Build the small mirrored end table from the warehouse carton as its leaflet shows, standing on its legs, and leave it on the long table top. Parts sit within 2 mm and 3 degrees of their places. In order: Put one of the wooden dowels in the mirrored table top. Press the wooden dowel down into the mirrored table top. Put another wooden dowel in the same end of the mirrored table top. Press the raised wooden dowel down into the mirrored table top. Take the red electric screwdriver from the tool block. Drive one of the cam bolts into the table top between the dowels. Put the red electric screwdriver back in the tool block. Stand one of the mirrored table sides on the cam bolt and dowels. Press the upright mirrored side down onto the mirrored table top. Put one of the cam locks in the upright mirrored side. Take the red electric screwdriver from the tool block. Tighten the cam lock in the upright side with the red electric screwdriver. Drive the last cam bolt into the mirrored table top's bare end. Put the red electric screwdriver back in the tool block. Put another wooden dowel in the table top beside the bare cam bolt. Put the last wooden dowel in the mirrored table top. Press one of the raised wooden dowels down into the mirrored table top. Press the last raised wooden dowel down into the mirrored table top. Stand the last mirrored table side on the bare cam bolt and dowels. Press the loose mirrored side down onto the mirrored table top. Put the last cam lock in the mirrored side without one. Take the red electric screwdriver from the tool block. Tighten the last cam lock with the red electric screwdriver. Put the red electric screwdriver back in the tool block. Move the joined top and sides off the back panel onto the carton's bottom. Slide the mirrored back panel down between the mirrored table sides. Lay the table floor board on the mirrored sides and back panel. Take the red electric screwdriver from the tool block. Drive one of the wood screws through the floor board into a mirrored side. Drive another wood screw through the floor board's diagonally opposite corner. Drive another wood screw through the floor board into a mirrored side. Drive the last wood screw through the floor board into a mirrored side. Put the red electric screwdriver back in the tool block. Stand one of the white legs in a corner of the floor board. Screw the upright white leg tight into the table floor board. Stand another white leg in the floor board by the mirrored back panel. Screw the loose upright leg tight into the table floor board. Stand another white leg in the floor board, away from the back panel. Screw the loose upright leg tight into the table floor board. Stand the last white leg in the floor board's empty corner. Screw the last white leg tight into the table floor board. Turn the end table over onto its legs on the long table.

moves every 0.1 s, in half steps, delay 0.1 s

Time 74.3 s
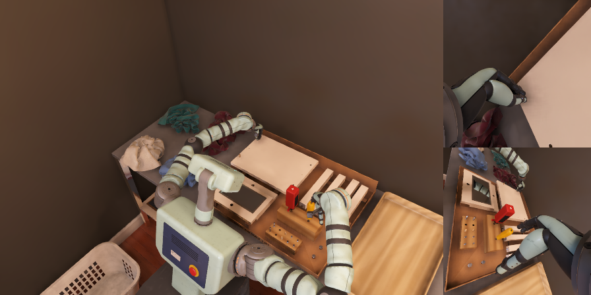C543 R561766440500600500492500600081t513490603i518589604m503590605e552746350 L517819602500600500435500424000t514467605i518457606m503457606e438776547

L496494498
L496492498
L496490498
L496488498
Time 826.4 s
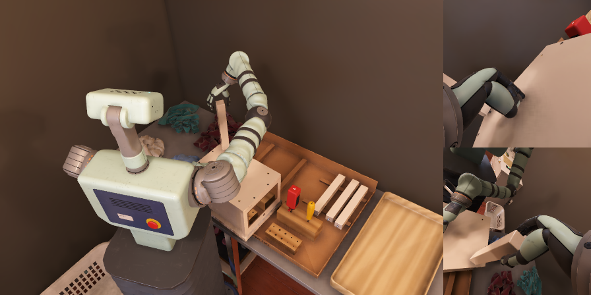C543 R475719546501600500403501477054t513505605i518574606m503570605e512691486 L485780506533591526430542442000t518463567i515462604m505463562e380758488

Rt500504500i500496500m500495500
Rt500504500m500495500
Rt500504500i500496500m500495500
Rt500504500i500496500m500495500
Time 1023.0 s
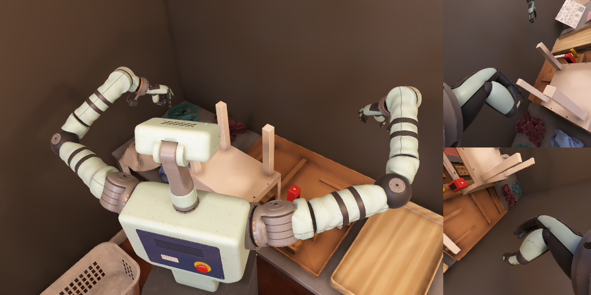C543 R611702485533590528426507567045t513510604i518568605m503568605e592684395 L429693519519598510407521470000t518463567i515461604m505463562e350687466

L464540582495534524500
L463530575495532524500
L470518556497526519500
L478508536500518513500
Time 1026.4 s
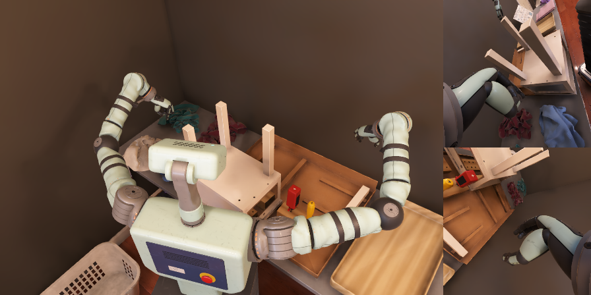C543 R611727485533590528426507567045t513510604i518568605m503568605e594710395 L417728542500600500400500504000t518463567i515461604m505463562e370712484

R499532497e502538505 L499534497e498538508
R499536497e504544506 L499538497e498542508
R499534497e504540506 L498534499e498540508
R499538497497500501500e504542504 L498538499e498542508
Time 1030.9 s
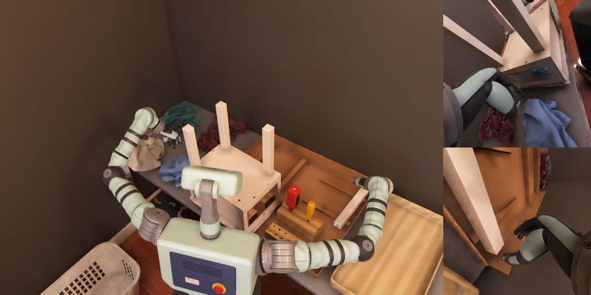C543 R631819509545579542426507567045t513510604i518568605m503568605e595788413 L417771542500600500400500504000t518463567i515461604m505463562e361759489

R502506501
hold
hold
hold
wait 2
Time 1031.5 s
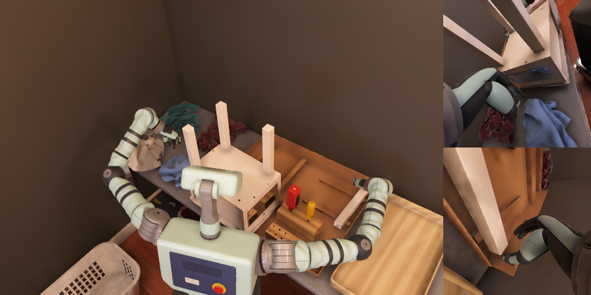C543 R632821510546578542426507567045t513510604i518568605m503568605e594789415 L417771542500600500400500504000t518463567i515461604m505463562e361759489

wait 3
R498506499
R498514499
R499514497502500501500
R499512497
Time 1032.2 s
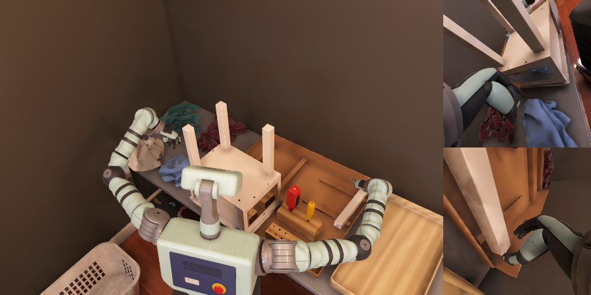C543 R632824510546578542426507567045t513510604i518568605m503568605e594790415 L417771542500600500400500504000t518463567i515461604m505463562e361759489

R499516497
R499518497
R496520498
R496522498
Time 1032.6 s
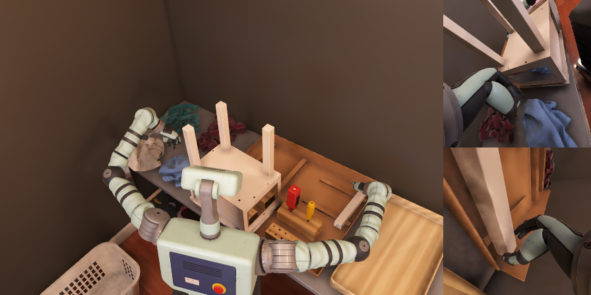C543 R632828510545578543426506567045t513510604i518568605m503568605e593792415 L417771542500600500400500504000t518463567i515461604m505463562e361759489

R499518497
R499512497
R498506499
hold
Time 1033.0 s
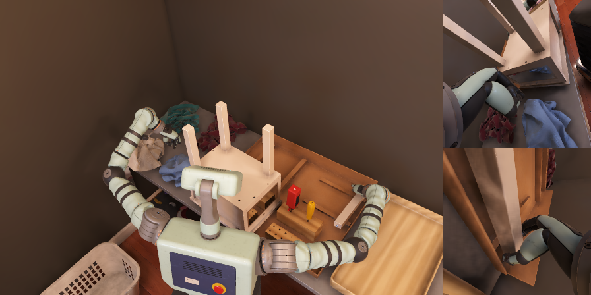C543 R632832510545578543426506567045t513510604i518568605m503568605e592794416 L417771542500600500400500504000t518463567i515461604m505463562e361759489

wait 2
Rt500505500i500495500m500495500
hold
Rt500505500i500495500m500495500
Rt500504500i500495500m500495500
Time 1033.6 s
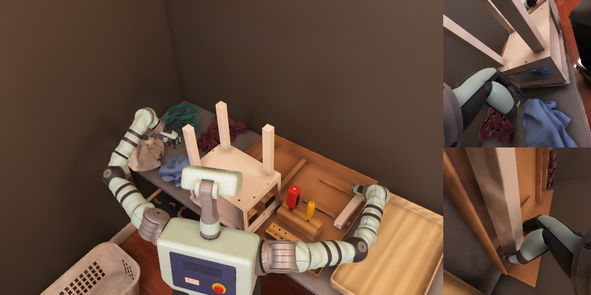C543 R632833510545578543426506567039t513513604i518565605m503565605e592794416 L417771542500600500400500504000t518463567i515461604m505463562e361759489

Rt500504500i500495500m500495500
Ri500496500m500495500
Rt500498500i500501500m500498500
Rt500504500i500498500m500500499
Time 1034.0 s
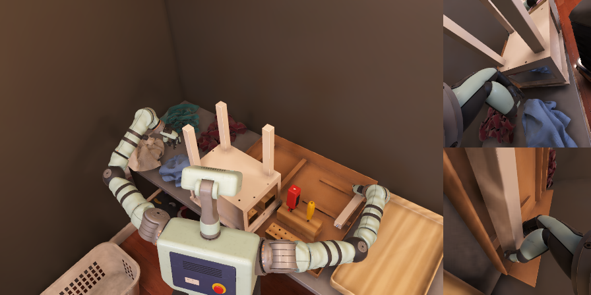C543 R632832510545578543426506567032t513516604i518560605m503560605e592794416 L417771542500600500400500504000t518463567i515461604m505463562e361759489

Rt500510498i500495499m500499499
Rt501514497i500492498m500497499
hold
Rt501512498i500491498m500495499
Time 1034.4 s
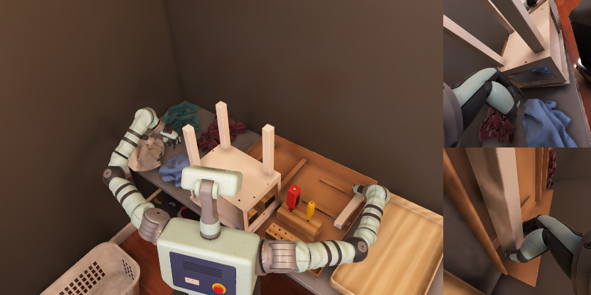C543 R632833510545578543426506567030t513518604i518560605m503560605e592794416 L417771542500600500400500504000t518463567i515461604m505463562e361759489

hold
hold
R497488496
R496478496
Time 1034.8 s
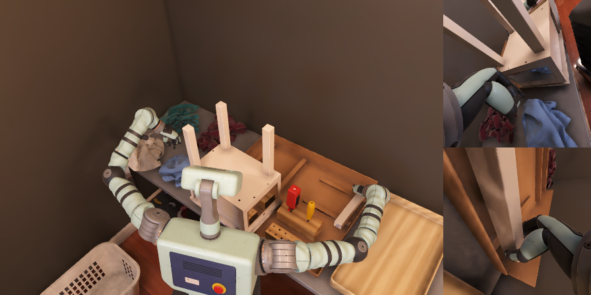C543 R632833510545578543426506567030t513517604i518559605m503559605e592794416 L417771542500600500400500504000t518463567i515461604m505463562e361759489

R496468494
R495460493
R490446488499500502500
R486436484496500503500
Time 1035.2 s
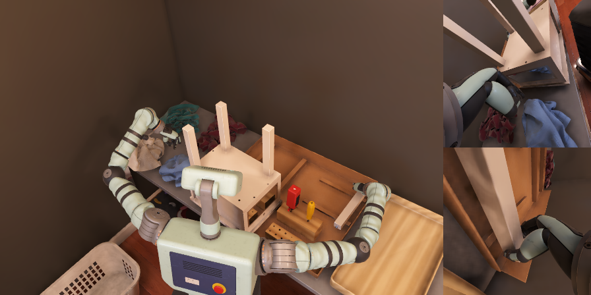C543 R631826509545578542426507567030t513517604i518559605m503559605e594790413 L417771542500600500400500504000t518463567i515461604m505463562e361759489

R482428478495500506500
R478422476490500511500
R474422471486500515500
R471424468481500520500e509444500
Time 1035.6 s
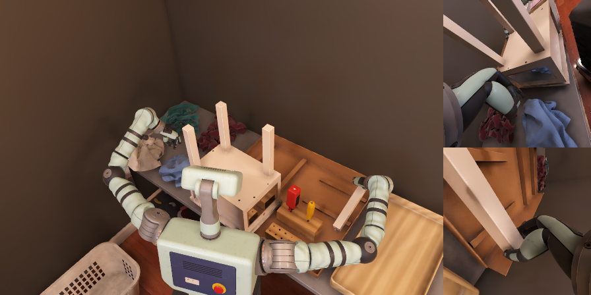C543 R627810504541583538426506567030t514517605i518559605m503559605e597781409 L417771542500600500400500504000t518463567i515461604m505463562e361759489

R470426465480504523500e507442504
R467428463481512524500
R464434460480524526500
R461440456479534530500
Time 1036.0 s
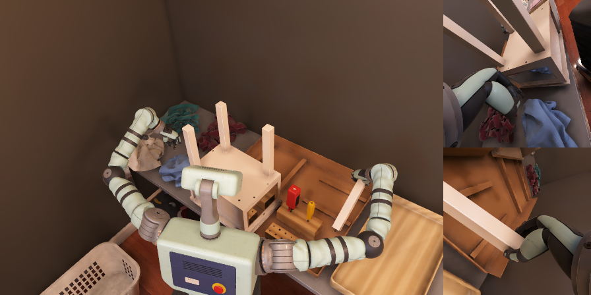C543 R621797498530592525428504570030t513517605i518559605m503559605e599771407 L417771542500600500400500504000t518463567i515461604m505463562e361759489

R458444455482540531500
R455450451484542532500i499493498
R455456446485542535500
R454462444488540537500
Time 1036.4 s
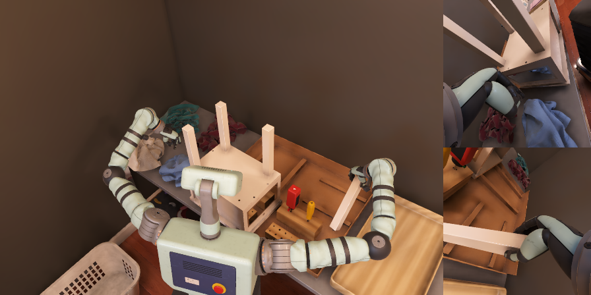C543 R612786488513599506450502587030t511517604i518559605m503560605e599759398 L417771542500600500400500504000t518463567i515461604m505463562e361759489

R459470448492536534500
R461474456493530528500e459394457
R471468468496522521500e463418475
R479456479498516513500e479462483
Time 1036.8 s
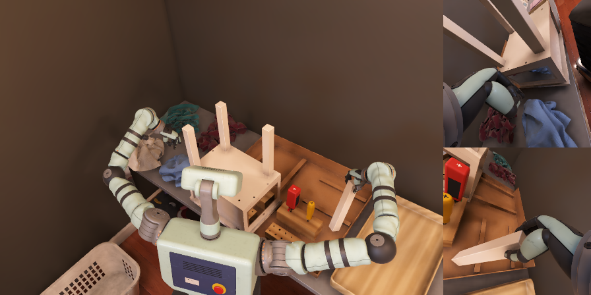C543 R602780477491600498475500597030t512517604i518559605m503560605e593738386 L417771542500600500400500504000t518463567i515461604m505463562e361759489

R478450491501508503500e494490490
R471446504502504492500e503504499
R463442511503502486500e510516507
R457446514502500483500e517528515
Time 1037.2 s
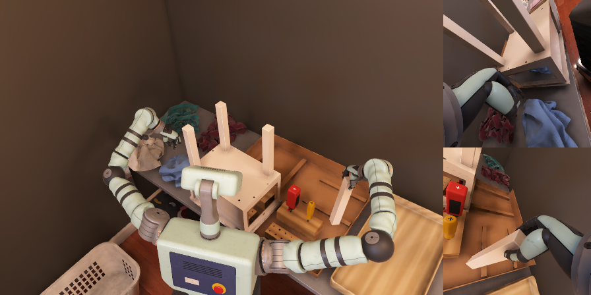C543 R597770476489599499483499598030t512517605i518559605m503559605e589732383 L417771542500600500400500504000t518463567i515461604m505463562e361759490

R462458513500500487500
R474468507502502492500e539578539
R490482502503502495500e526560529
Re511526514
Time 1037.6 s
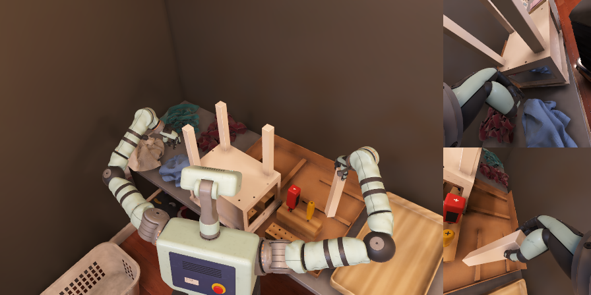C543 R590761480499600500484500599030t513517605i518559605m503559605e595742388 L417771542500600500400500504000t518463567i515461604m505463562e361759489

hold
hold
hold
hold
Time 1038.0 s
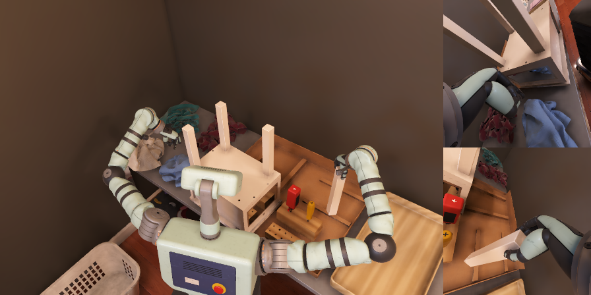C543 R590760480500600500484500599030t513517605i518559605m503559605e596745390 L417771542500600500400500504000t518463567i515461604m505463562e361759489

hold
hold
hold
R497490492 L497490496
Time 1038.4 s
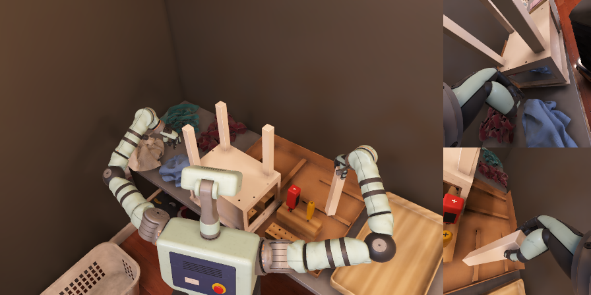C543 R590760480500600500484500599030t513517605i518559605m503559605e596745390 L417771542500600500400500504000t518463567i515461604m505463562e361759489

R497480492e501494503 L497480496503500499500e506488501
R497472492e503486504 L498472495e505476498
R498462490503500499500e504484504 L498464495e508464497
R499458493e506484510 L498458495e512460499
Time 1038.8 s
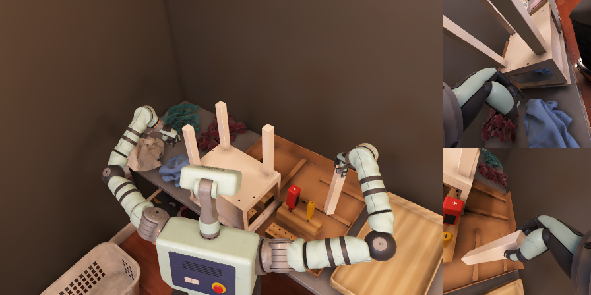C543 R589756479500600501484499599030t513517605i518559605m503559605e596741389 L417766542500600501400500504000t518463567i515461604m505463562e361753488

R500452496e505476513 L499450497e514454498
R499446497e502470514 L499446497e514450498
R497448496e500470513 L498450499e514452498
R497456496e499470511 L498456499e513458497
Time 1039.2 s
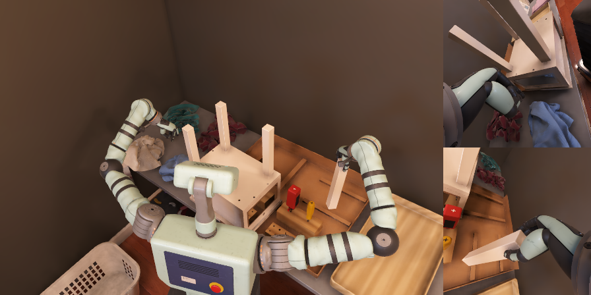C543 R589746479500600502483498599030t513517605i518559605m503559605e596736390 L417757541500600501400500504000t518463567i515461604m505463562e363745487

R499458497e498468508 L499458497e511460496
R499460497t502513497i500493499m500497499e498468508 L499462497e511462496
R499456497e498466508 L499458497e513458497
R499452497e496462507 L499454497e513454497
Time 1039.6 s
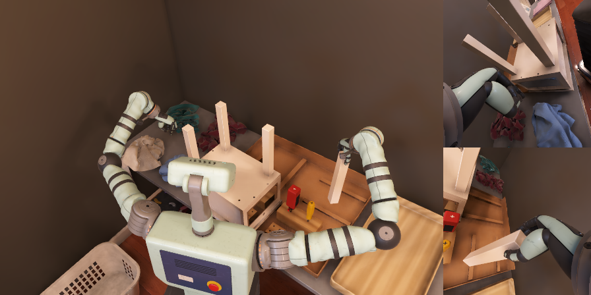C543 R589736479500600501483499599030t513517604i518559605m503559605e595727391 L417747541500600501400500504000t518463567i515461604m505463562e365733486

R496458498e496466507 L499460497e511460496
R498464499e497468505 L498464499e512462499
R498458499e496466507 L498460499e512460499
R498460499e496468507 L499462497e510464498
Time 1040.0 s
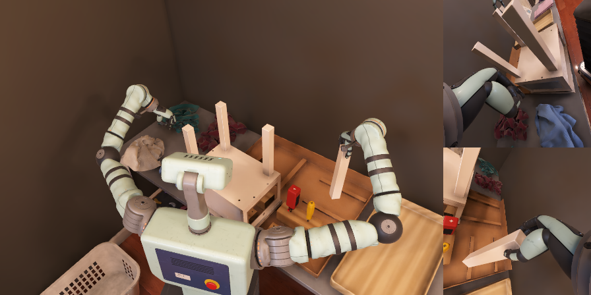C543 R589729479500600501483499599030t513518604i518560605m503560605e595720392 L417739541500600501400500504000t518463567i515461604m505463562e367726485

R499464497e497472505 L499466497e510468498
R499464497e498468504 L498464499e510464498
R497462496e497464505 L498462499e510462498
R497464496e497470505 L497466496e510468498
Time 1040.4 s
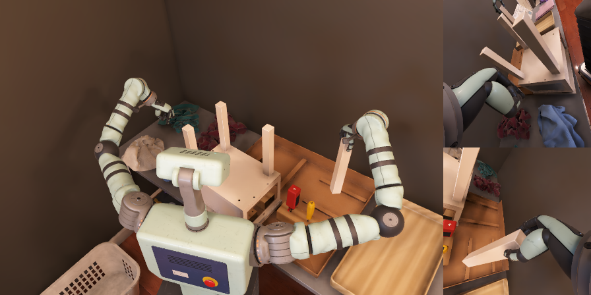C543 R589721479500600501483499599030t513518604i518560605m503560605e594713392 L417731542500600501400500504000t518463567i515461604m505463562e368718484

R498460499e496466507 L499462497e512464499
R498456499e496460507 L498458499e512456499
R499456497e497458505 L499460497e512456499
R499456497e496456504 L499458497e512456499
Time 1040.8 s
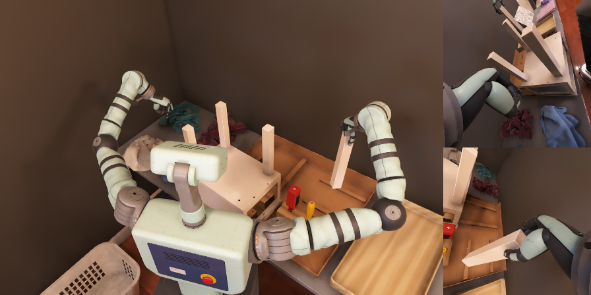C543 R589712479500600501483499599030t513518604i518560605m503560605e594702392 L417722542500600501400500504000t518463567i515461604m505463562e370707483

R498454499e496458507 L498456499e512456499
R498454499e496456507 L498454499e512454499
R498456499e497456505 L499456497e511456501
R499454497e497456505 L499456497e511456501
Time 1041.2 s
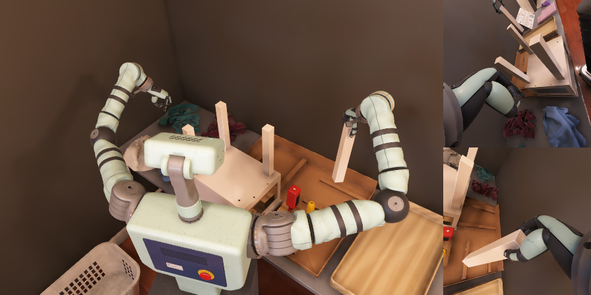C543 R589704479500600501483499599030t513518604i518560605m503560605e593695392 L417714542500600501400500504000t518463567i515461604m505463562e371699483

R499454497500500500500e497456505 L498458499500500500500e509458500
R496462498e498460504 L497464496e508464502
R496472498t500512497i499492498e499466502 L497474496e504470500
R499480497e500476504 L498482499e504480502
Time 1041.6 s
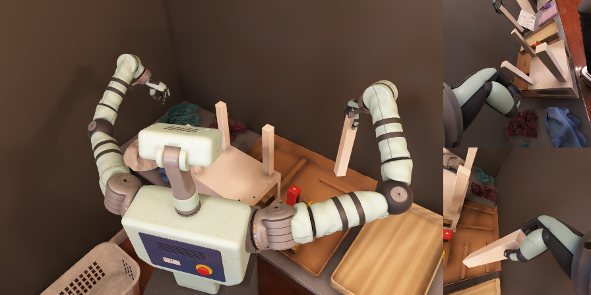C543 R590695479500600501483499599030t513518604i518560605m503560605e593686392 L417706542500600500400500504000t518463567i515461604m505463562e372690483

R499488497e500492504
Re499496506 L499494497
hold
hold
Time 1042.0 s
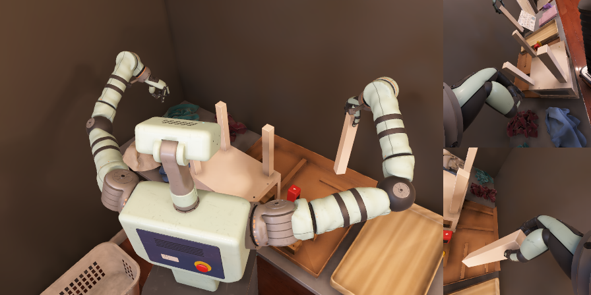C543 R590693480500600501483499599030t513517604i517560605m503560605e593683392 L417704542500600500400500504000t518463567i515461604m505463562e372688483

R497492496500500500500 L497492496500500500500
hold
B495503494
B484509483
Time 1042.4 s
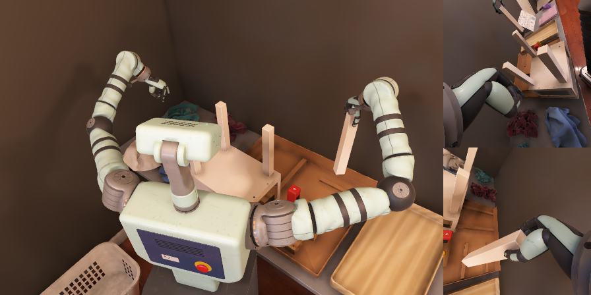C543 R590693480500600501483499599030t513517604i517560605m503560605e593683392 L417704542500600500400500504000t518463567i515461604m505463562e373688483

R493490492500500500500 B476513474
B477513475
B487508486
hold
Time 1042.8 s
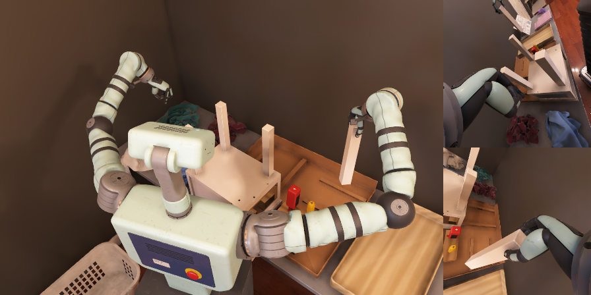C543 R588693464500600501490499599030t513517604i517560605m503559605e586682376 L420703538500600500401500510000t518463567i515461604m505463562e371688481

hold
hold
hold
L497494492
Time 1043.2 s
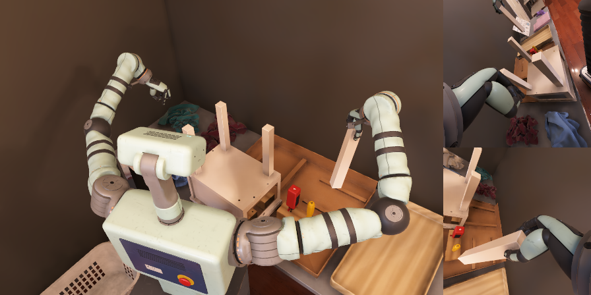C543 R588693464500600500490500600030t513517604i517559605m503560605e584683376 L420704538500600500401500511000t518463567i515461604m505463562e372688482

hold
hold
hold
hold
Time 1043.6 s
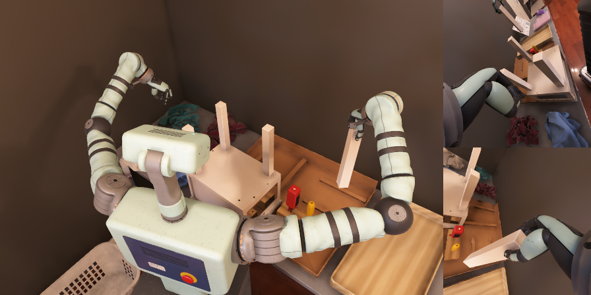C543 R587693462500600501490499600030t513517604i517559605m503560605e585682375 L420703537500600501401500511000t518463567i515461604m505463562e371688481

L505502507
R503500504
hold
hold
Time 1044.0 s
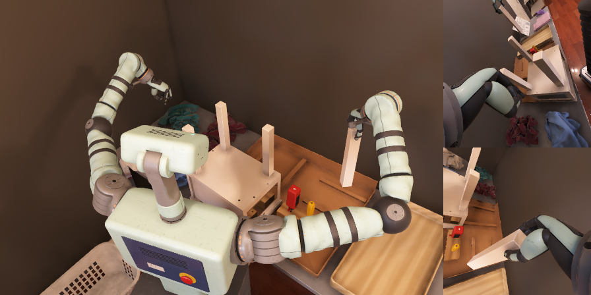C543 R588693464500600500490500600030t513517604i517559605m503559605e584683376 L420704538500600500401500511000t518463567i515461604m505463562e372688482

hold
R480496495500494500500 L499498488500492504500
R466502501500488500500t501522494i500486497m501493499 L508504484496484512500
R442506505503480499500t503534487i500478493m501489497 L519504471495472520500
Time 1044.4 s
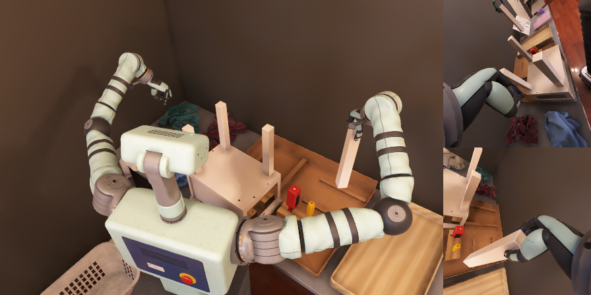C543 R586693463500600501488499599030t513517604i517559605m503560605e585683375 L420704537498600500400498508000t518463567i515461604m505463562e371688481

R420510505503470499500t504538484i500475491m501487496 L526498457497462525500
R407512503502466501500t505539483i499474490m500485495 L525482436503454526500
R399512501504464502500t506539482 L526468421508452520500
R395514499504462500500m499484494 L527458410514456512500
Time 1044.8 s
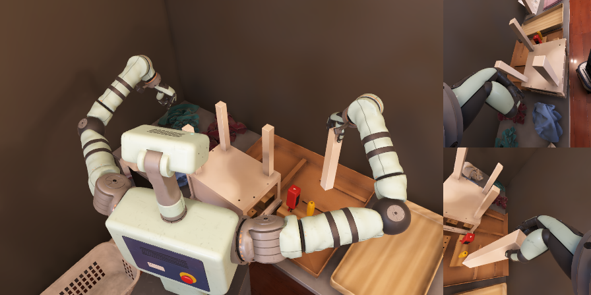C543 R570696464500600502469498595028t510518604i522557605m505560606e585685376 L425703528481598496404481481000t518463567i515461604m505463562e365684478

R395514499503462499500 L531454406519460503500
R395514504502462501500 L542464411522466491500
R394514506502460501500t510540481 L553484419522472482500
R396514507502462501500 L562514435521480475500
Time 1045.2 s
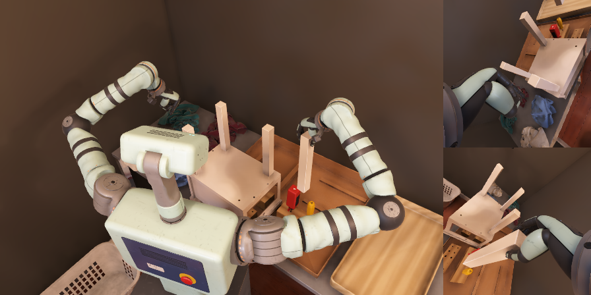C543 R545701465500600505440496580027t509518604i523557605m504560606e584690386 L434695506480598506416486447000t518463567i515461604m505463562e358675472

R397514505504462502500 L567540451520486472500
R397514505504462502500 L567562468516492472500
R397514505503462499500 L564576483511498474500
R398514503503462499500t509540481i494475489 L559582494508500475500
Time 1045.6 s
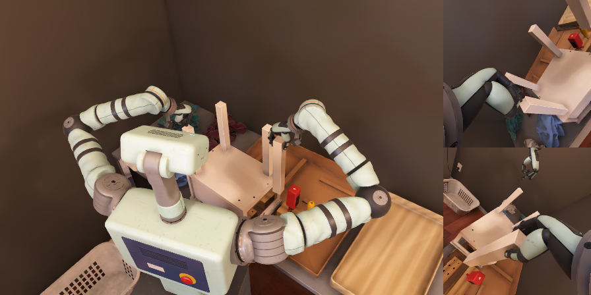C543 R525704467498600506422495562028t512518604i523557605m504559606e581694396 L448704498496598517421507439000t518463567i515461604m505463562e359680474

R396514502504462502500e462530573 L556588499507500477500e530594520
R398514503504464502500 L554592504507500481500
R403514503504466500500i499475490m501488495 L552592508506500483500
R420518500503470499500 L552592512505502485500
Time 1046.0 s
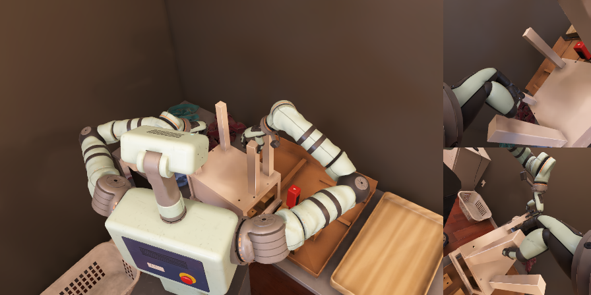C543 R503709468497600508408494538027t518518605i517558605m503556605e572698412 L461723499511597522424522439000t518463567i515461604m505463562e365698479

R440520499502478501500 L549594513505502485500
R467522499502488501500t500540481i494474488 L548594515505500485500
R488524496502494501500 L547596517504500487500
R498518495 L547596519504502488500
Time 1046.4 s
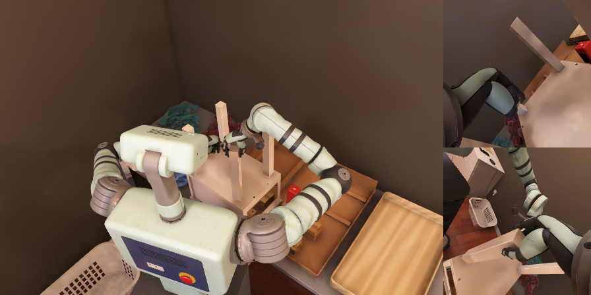C543 R489714469496600508402495521027t518518605i523558605m504557605e565702421 L473744502522594525426533441000t518463567i515461604m505463562e372718477

R500510496i500474490 L544594520503502490500
L536588518503500490500
Rt500539482 L525578512504500493500
L513562506
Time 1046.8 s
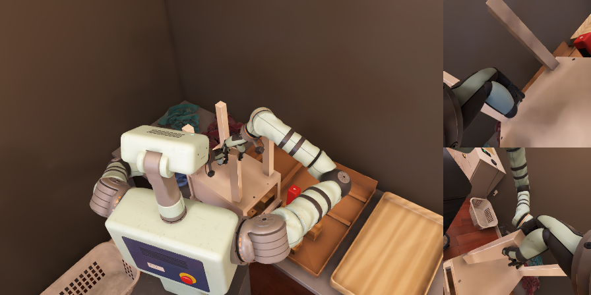C543 R489717469496600509402494520027t518518604i519559606m504557605e565705421 L483766507530592525429540442000t518463567i515461604m505463562e380736471

L503548504
R499496497 L500532500e506512492
L498518499
L498508499500500500500
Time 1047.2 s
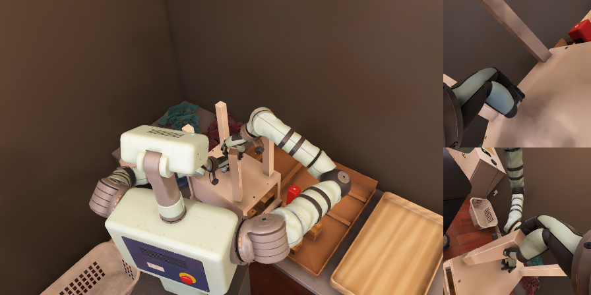C543 R489717469496600509402494520027t515518604i520558606m504558605e565705420 L484775508531591526429541442000t518463567i515461604m505463562e381739469

L501502498
hold
hold
hold
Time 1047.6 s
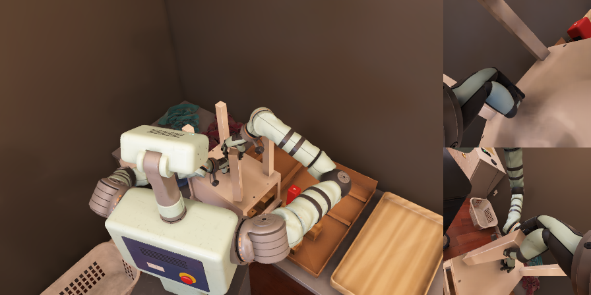C543 R489717469496600509402494520028t515518604i520558606m504558605e565705420 L485777508531591526429541442000t518463567i515461604m505463562e382740469

Rt502539482i496473489m500486495
hold
L500496500
hold
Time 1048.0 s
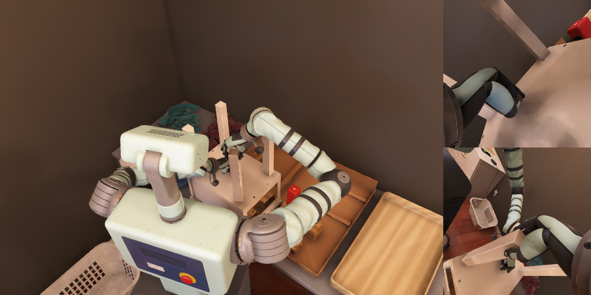C543 R489717469496600509402494520027t512518604i523557605m505559606e565705420 L485777508531591526429541442000t518463567i515461604m505463562e382740469

hold
Rt509539482i493474489m499484494
hold
L499498497
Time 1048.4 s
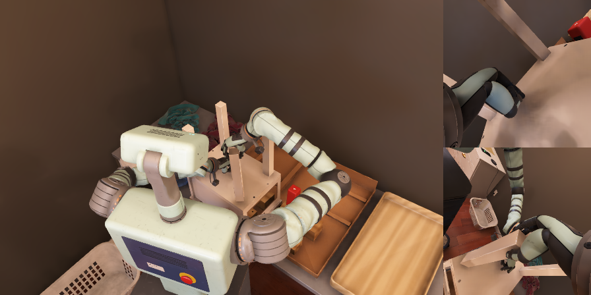C543 R489717469496600509402494520027t509518604i522556605m505560606e565705420 L485777508531591526429541442000t518463567i515461604m505463562e382740469

Rt509540482i498474489 L500504496
L502510496
R498498499t506540481i501475490m500487495 L501514498501500498500
Rt502540481i505477491 L501514498
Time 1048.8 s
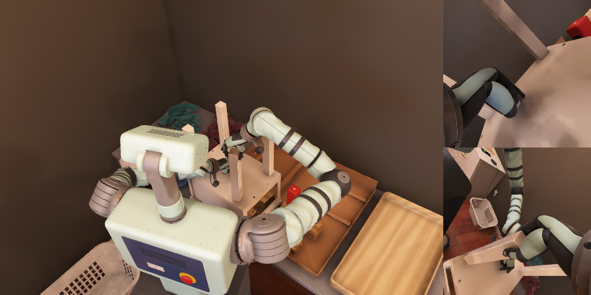C543 R489717469496600509402494520027t517518605i512558605m503556605e565705420 L485778508531591526429541442000t518463567i515461604m505463562e382741468

R498500499 L499512497
Rt498540481i500474489 L499510497
R500498500 L499514497i500498501
R501500503 L501516498
